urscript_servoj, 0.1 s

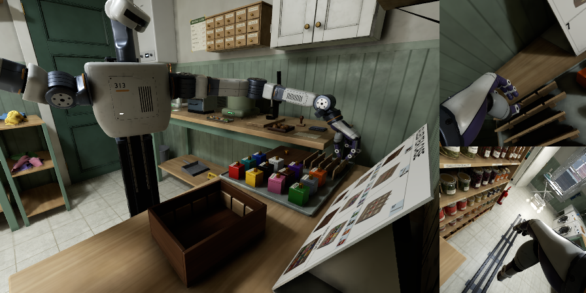R joints 146 64 -117 116 -96 114 -79, 444 -387 354, 0 0 -100, 43 -90 0, 96, tips 15 -12 123, 21 106 124, 4 106 125, -13 107 122, -28 104 102. L joints 77 77 -86 60 93 -44 -2, 567 675 75, 0 0 -100, -96 -26 0, 14, tips 15 -32 124, 23 -61 125, 6 -62 125, -10 -40 67, -21 -39 59. Torso joints 660. Base. Camera 970 -127 376, -82 48 -32, 51 86 -1
servoj([2.5443, 1.1235, -2.0365, 2.0189, -1.6766, 1.9899, -1.3722]) # right
rq_move(0) # right
set_thumb([0.015, -0.012, 0.123]) # right
set_index([0.021, 0.106, 0.124]) # right
set_middle([0.004, 0.106, 0.125]) # right
set_ring([-0.013, 0.107, 0.122]) # right
set_little([-0.028, 0.104, 0.102]) # right
servoj([1.3466, 1.3387, -1.5068, 1.0482, 1.6276, -0.7637, -0.0389]) # left
rq_move(217) # left
set_thumb([0.015, -0.032, 0.124]) # left
set_index([0.023, -0.061, 0.125]) # left
set_middle([0.006, -0.062, 0.125]) # left
set_ring([-0.010, -0.040, 0.067]) # left
set_little([-0.021, -0.039, 0.059]) # left
set_torso([0.660])
set_base([0.000, 0.000, 0.0000])

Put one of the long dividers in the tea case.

servoj([2.5420, 1.1253, -2.0393, 2.0100, -1.6852, 1.9961, -1.3694]) # right
servoj([1.3384, 1.3375, -1.5073, 1.0449, 1.6323, -0.7548, -0.0418]) # left
rq_move(216) # left
set_base([0.000, 0.000, 0.0001])
